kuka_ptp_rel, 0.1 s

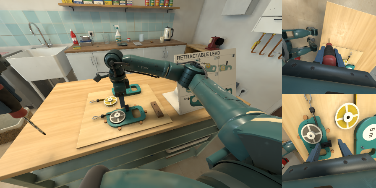R joints 87 24 -78 91 -92 101 -18, 475 -76 70, 0 0 -100, 100 -9 0, 57. L joints 147 44 -122 106 -51 92 136, 387 207 234, 0 1 -100, 99 -10 0, 29. Torso joints 305. Base. Camera 109 -33 395, 73 -30 -62, -38 -93 0

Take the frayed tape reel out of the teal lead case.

R: PTP_REL {A1 1.31, A2 -0.57, A3 -1.67, A4 2.32, A5 1.55, A6 -1.33, A7 3.23}
R: GRIP(45.6)
L: GRIP(0.4)
